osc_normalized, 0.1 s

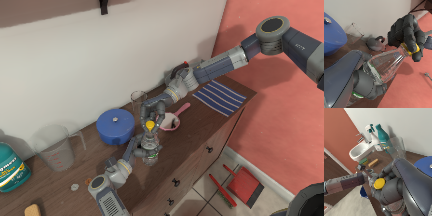R 476 71 206, -58 70 -42, 77 64 0, 2, tips 15 33 123, 18 54 123, 6 46 62, -10 41 56, -22 41 51. L 468 34 109, -45 -89 0, -89 45 -2, 34, tips 17 -24 123, 21 -84 126, 4 -63 126, -12 -71 121, -27 -91 109. Camera 192 341 696, 47 -53 -70, -70 -71 7

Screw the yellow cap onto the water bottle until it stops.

[0.008, 0.008, -0.004, 0.002, 0.000, -0.106, 1.00, 0.006, -0.004, -0.001, 0.000, 0.000, 0.000, 0.000, 0.000, 0.000, -0.006, 0.011, -0.004, 0.000, 0.000, 0.000, 0.005, -0.006, 0.000, -0.004, 0.001, 0.069, 0.60, 0.000, 0.000, 0.000, 0.000, 0.000, 0.000, 0.000, 0.000, 0.000, 0.000, 0.000, 0.000, 0.000, 0.000, 0.000]
